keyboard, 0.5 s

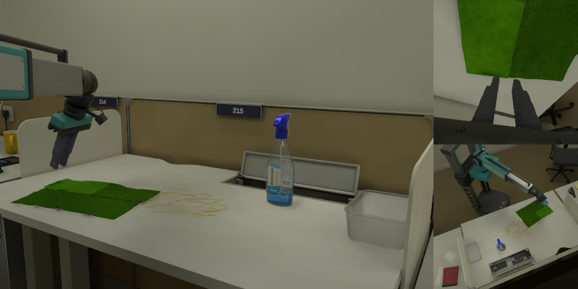R -479 282 1204, -40 90 18, -37 2 -93, 24. Camera 372, 0 18 98, 100 0 0

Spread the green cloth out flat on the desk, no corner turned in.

> a30 f59 w12 l1
